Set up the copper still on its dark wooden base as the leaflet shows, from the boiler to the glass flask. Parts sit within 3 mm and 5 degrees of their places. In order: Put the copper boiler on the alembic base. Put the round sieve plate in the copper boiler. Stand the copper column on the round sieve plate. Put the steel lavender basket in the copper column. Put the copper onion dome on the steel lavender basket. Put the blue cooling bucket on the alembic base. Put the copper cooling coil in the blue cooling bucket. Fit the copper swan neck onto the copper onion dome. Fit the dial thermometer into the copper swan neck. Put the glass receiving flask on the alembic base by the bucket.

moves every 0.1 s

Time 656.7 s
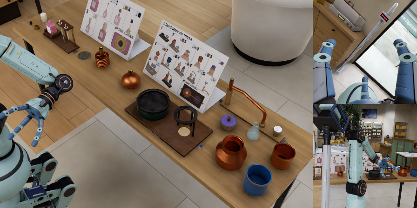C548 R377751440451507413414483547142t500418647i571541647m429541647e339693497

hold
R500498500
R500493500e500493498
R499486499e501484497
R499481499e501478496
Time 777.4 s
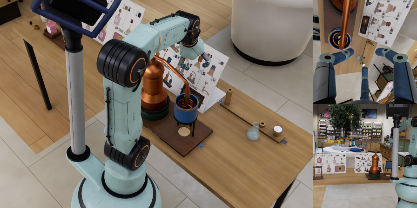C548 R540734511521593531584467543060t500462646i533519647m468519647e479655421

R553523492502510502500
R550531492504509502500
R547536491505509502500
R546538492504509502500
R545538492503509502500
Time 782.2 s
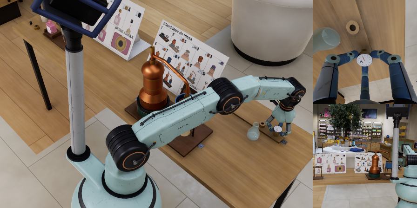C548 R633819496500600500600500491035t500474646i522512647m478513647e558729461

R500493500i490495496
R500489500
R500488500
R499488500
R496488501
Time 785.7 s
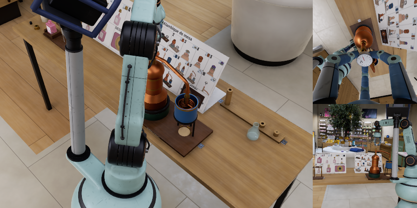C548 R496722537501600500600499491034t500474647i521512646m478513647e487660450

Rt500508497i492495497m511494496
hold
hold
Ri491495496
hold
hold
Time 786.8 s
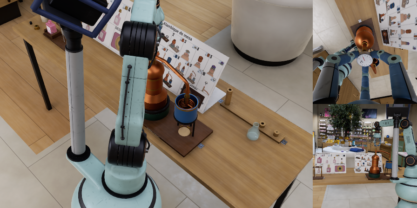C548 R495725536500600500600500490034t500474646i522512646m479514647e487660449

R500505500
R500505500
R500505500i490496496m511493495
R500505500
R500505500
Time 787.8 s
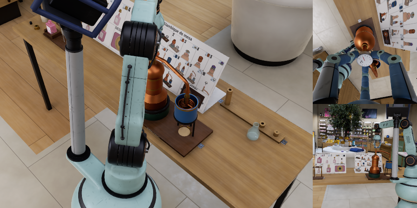C548 R495730536500600500599500489034t500475646i521513646m479514647e487660449

R500502500
R500500500t500510496i489495495m513491494
hold
hold
Ri489495496
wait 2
Rt500506498i493497498m508495497
Rt500501500i499499500m501499500
Rt500498500i501501500m498501500
Rt500496500i503502500m497502500
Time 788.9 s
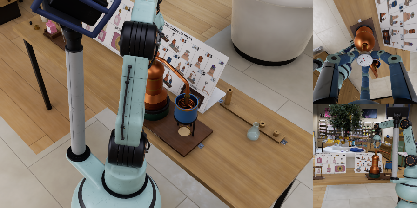C548 R495730536500600500599500489037t500473647i522513647m477514647e487660449

Rt500494500i506503500m494503500
Rt500494500
Rt500497500m496501500
hold
R500497500
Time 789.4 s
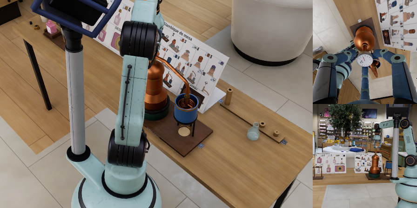C548 R495730536500600500599500489050t500467647i528516647m472517647e487660449

R500488500
R501482500501498500500
R505482501503495501500
R510485501506491501500
R517490502509484500500
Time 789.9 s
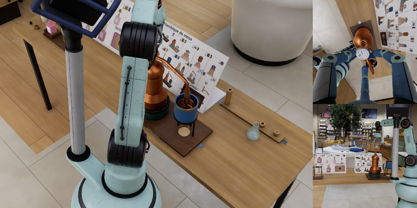C548 R496723537499600503600501494050t500467647i528516647m471517647e488659447

R523495502512479500500
R527497503513476499500
R528498503512474497500
R529500504510474495500
R529501504509474492500
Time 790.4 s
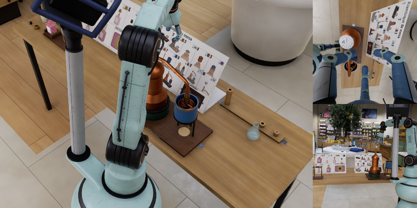C548 R511721539495597525591494540050t500467647i528516647m471517647e489658440

R530503504508473490500
R530504504506474488500
R530505504505475487500
R530504505504474486500
R530504505503475485500
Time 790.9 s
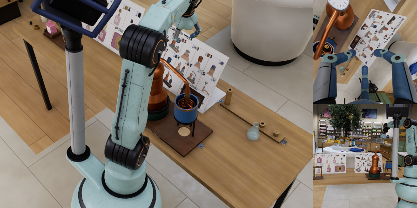C548 R528723542500594535558472577050t500467647i528516647m471517647e490658441

R530508505502476484500
R530518504502476484500
R527529504502478484500
R523538503502482486500
R517539502502486489500
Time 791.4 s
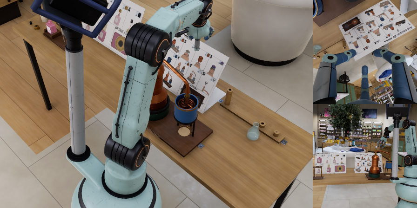C548 R543735544510591540512459590050t500467647i528516647m471517647e494660445

R512532502502491492500
R506521501501495496500
R502509500
R500502499500500499500
hold
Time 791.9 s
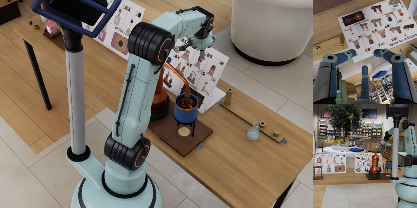C548 R547745544513589543500457590050t500467647i528516647m471517647e495661447

R500500500
B500499500
B498496500
B494491500
B490485500
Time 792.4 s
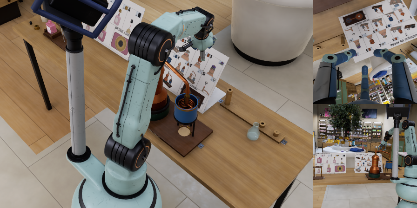C548 R547745544513589543500457590050t500467647i528516647m471517647e496661445

B488480499
B486476499
B483472499
B481469500
B479466500
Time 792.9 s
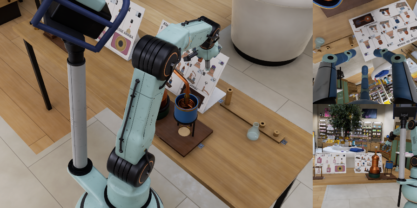C548 R551745527513589543501457590050t500467647i528516647m471517647e500661429

R500499499 B478465499
B478464499
B479465499
B479465499
B479466499
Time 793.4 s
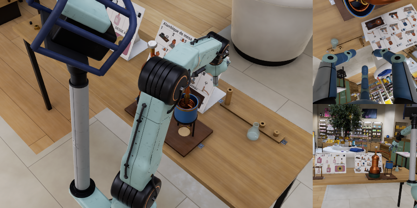C548 R557745504513589543501457590050t500467647i528516647m471517647e505661407

B481469500
B483473500
B486478499
B489482499
B492487500
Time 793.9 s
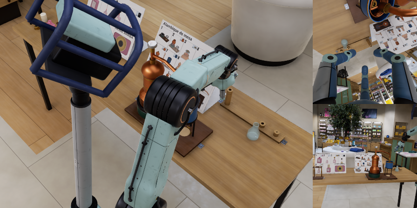C548 R560745489513589543501456590050t500467647i528516647m471517647e508661390

B495492500
hold
hold
R501500502499499500500
R508498502498495497500
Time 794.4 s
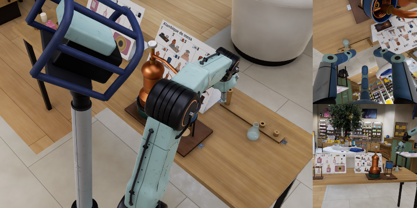C548 R561745486513590543500457590050t500467647i528516647m471517647e509661389

R517500503496491494500
R524514505493486492500
R528529507491482491500
R530539507490481491500
R530543506491482491500
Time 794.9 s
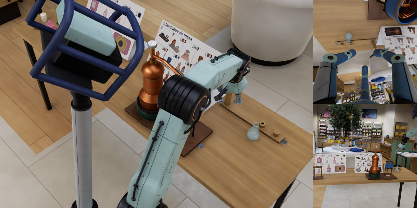C548 R574755488515593534470471591050t500467647i528516647m471517647e518667399

R529544506491482491500
R530544507491482491500
R530545507491481491500
R530545507491481492500
R530545507490481492500
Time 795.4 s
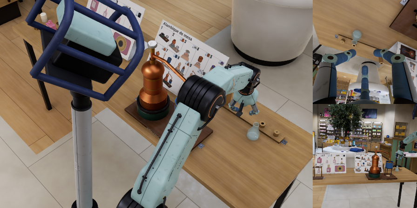C548 R590780491518595524436493577050t500467647i528516647m471517647e531682414

R530544507490481493500
R528542507491482493500
R525536506492484494500
R519528504494488496500
R513519503496492497500
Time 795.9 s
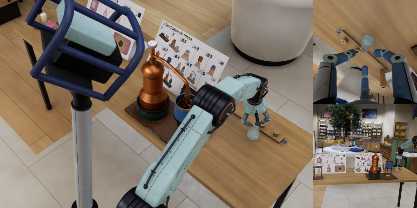C548 R604801494521597515416511553050t500467647i528516647m471517647e541701424

R507510501498496498500
hold
R500499500500500499500
hold
hold
